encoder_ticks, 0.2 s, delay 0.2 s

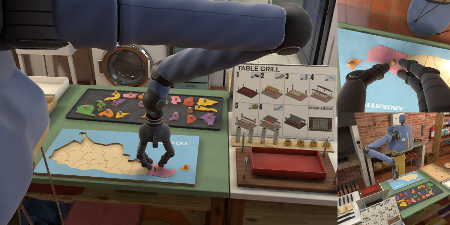R joints 68 76 -109 128 -56 -29 41, 415 -429 845, 4 2 -100, -5 100 2, 18, tips 0 -21 177, 15 20 178, -15 19 178. Torso joints 874. Base. Camera -636 -547 1670, 86 5 -50, 5 -100 -2
2825,2914,803,3508,1407,1717,2516,18,0,-21,177,15,20,178,-15,19,178,874,0,0,2048

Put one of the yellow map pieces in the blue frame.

2864,2922,810,3511,1370,1749,2557,12,0,-17,176,15,16,177,-15,16,177,876,0,0,2048
